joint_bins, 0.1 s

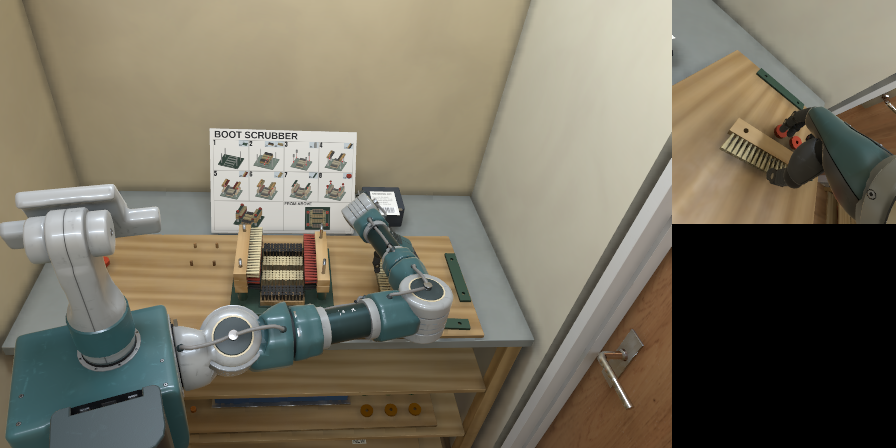R joints 119 97 -125 95 51 -95 106, 348 -634 83, -1 1 -100, -28 -96 0, 62, tips 15 8 125, 24 85 126, 6 85 125, -10 41 66, -22 39 59. Torso joints 684. Base. Camera -437 -106 996, 70 -32 -64, -36 -93 7

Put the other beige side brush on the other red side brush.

128 128 128 128 128 128 128 164 128 128 128 128 128 128 128 128 128 128 128 128 128 128 128 128 128 128 128
